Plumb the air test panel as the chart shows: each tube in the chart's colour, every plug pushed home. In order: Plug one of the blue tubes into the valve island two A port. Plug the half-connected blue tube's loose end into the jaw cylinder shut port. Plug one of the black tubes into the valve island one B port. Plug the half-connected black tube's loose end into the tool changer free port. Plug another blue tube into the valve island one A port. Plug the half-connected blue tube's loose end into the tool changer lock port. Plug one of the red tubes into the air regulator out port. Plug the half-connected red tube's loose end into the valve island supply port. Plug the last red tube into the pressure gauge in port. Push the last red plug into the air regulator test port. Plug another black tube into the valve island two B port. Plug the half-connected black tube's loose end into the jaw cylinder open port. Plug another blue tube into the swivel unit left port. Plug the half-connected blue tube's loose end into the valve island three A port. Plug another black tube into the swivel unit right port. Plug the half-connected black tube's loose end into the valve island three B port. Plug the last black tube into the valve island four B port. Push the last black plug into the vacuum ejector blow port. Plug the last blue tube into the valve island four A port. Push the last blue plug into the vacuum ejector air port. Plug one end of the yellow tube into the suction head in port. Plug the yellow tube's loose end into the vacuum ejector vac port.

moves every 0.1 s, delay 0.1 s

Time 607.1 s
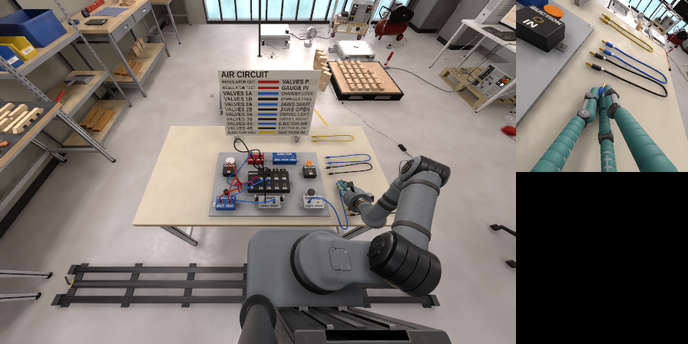C557 R614707366501557582532422554015e625609320 E500557

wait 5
R499498500
R500494501
R502486501
R502480500
R502478500
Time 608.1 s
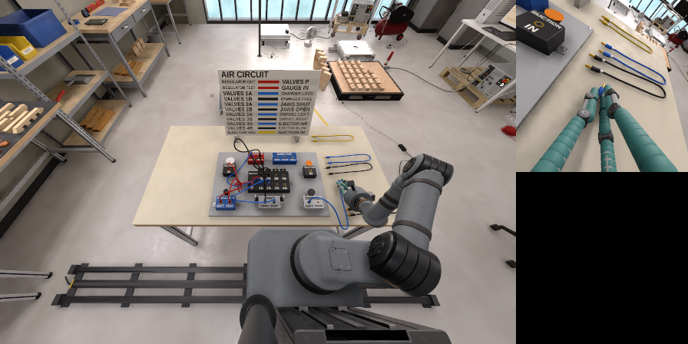C557 R614703366501557582532422554015e625603320 E500557

R501478500
R501482500
R501488500
R500495501
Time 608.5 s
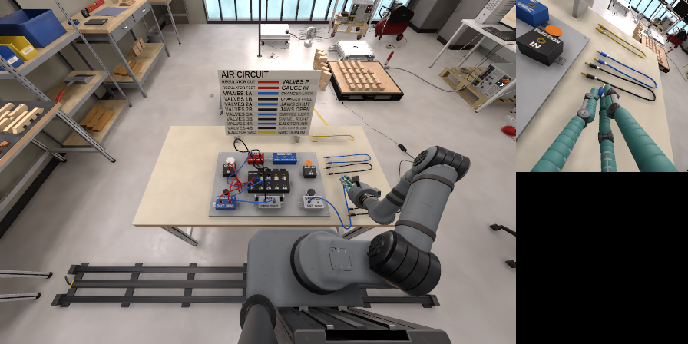C557 R615695366501557582532422554015e625596319 E500557

hold
hold
hold
hold
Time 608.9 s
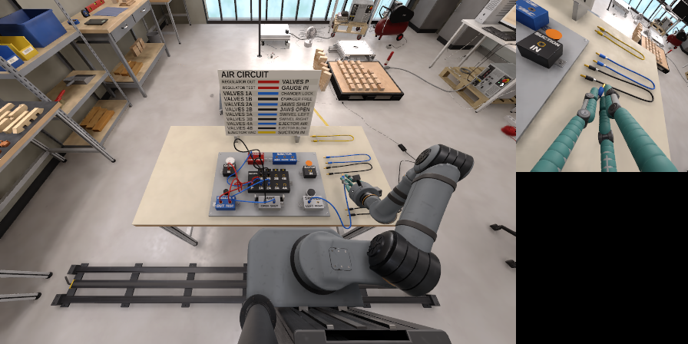C557 R615694367500557582532422554015e625595319 E500557

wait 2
R500495500
R500488500
R500479500
R500471500
